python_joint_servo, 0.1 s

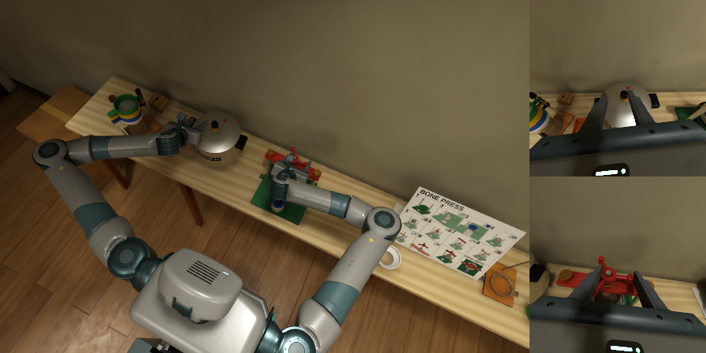R joints 89 18 -101 112 29 -87 -80, 712 -4 288, 82 1 -57, 2 -100 1, 73. L joints 91 75 -94 130 35 -69 -102, 645 423 346, 81 14 -58, 17 -99 0, 48. Torso joints 778. Base. Camera 44 -126 1411, 42 17 -89, 45 -89 5
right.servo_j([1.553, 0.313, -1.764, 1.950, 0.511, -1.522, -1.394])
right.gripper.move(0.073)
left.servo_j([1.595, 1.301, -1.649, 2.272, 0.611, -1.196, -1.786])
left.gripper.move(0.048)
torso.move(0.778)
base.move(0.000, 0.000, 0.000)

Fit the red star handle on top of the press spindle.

right.servo_j([1.554, 0.314, -1.764, 1.950, 0.513, -1.521, -1.395])
right.gripper.move(0.096)
